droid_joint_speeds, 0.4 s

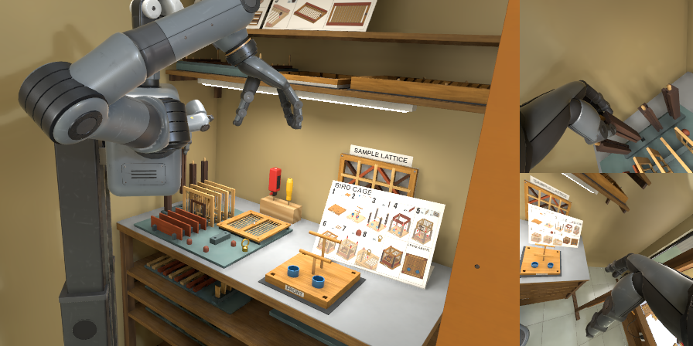R joints 98 139 -52 139 -58 82 -149, 301 -241 1441, 0 0 -100, 100 0 0, 96, tips 17 -13 122, 29 106 123, 6 107 125, -18 107 121. L joints -38 49 41 106 25 -103 97, 167 734 1132, 0 1 -100, 58 -81 -1, 17, tips 17 -28 123, 25 -62 125, 6 -61 124, -14 -42 57. Torso joints 857. Camera 94 -1093 1588, 22 93 -29, 98 -21 6

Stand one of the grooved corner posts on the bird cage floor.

[-0.01, -0.02, 0.01, -0.01, 0.00, 0.00, 0.01, 0.00, 0.000, 0.000, 0.000, 0.000, 0.000, 0.000, 0.000, 0.000, 0.000, 0.000, 0.000, 0.000, -0.18, 0.06, 0.27, 0.40, 0.14, 0.07, -0.47, 0.98, 0.001, -0.003, -0.002, 0.000, 0.002, -0.002, 0.000, 0.003, 0.000, 0.000, 0.000, 0.000, -0.002]
